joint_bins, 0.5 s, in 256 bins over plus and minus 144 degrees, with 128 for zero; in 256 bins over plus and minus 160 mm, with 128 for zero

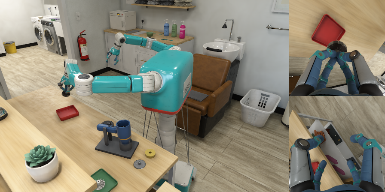R joints 83 52 -55 96 73 -88 -109, 572 -191 265, 45 7 -89, -88 22 -42, 77, tips 0 -45 123, 46 0 123, 0 46 123, -45 0 123. L joints 82 59 -68 83 -102 76 94, 618 299 203, 39 0 -92, 57 79 24, 3, tips 0 7 120, 10 0 122, 0 -9 121, -8 0 121. Torso joints 403. Base. Camera -365 1182 819, 37 -80 -48, -91 -41 -1

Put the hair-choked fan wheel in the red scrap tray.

128 128 128 128 128 128 128 157 128 128 128 128 128 128 128 128 128 128 128 128 125 115 125 102 135 133 112 0 128 130 130 130 128 133 128 126 132 126 128 132 128 127 128 128
